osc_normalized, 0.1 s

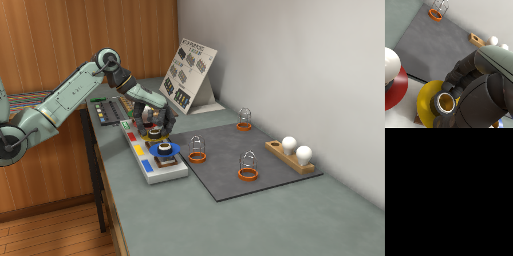R 456 217 91, -1 0 -100, 100 -3 -1, 43, tips 19 25 149, 31 88 151, 8 87 150, -13 50 67. Base. Camera 419 -762 512, 15 91 -39, 98 -17 -3

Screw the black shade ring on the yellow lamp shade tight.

[0.000, 0.000, 0.000, 0.002, -0.005, 0.198, 0.18, 0.000, 0.000, 0.000, -0.001, 0.006, 0.000, 0.000, 0.000, 0.000, 0.000, -0.002, 0.008, 0.000, 0.000, 0.000]
